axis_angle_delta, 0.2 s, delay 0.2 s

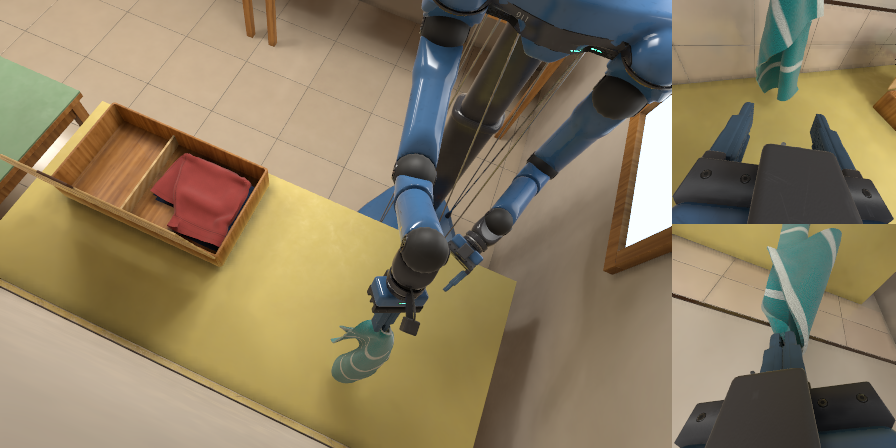R 763 -107 567, 41 -1 -91, -43 88 -21, 5. L 526 23 315, 84 -43 -34, -45 -89 0, 70. Base. Camera 957 -205 1403, -39 -7 -92, -38 92 9

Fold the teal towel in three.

right position: 0.0 0.0 0.0; rotation: 0.74 0.01 -0.67 0.2; gripper: 0.0
base: 0.0 0.0 0.0
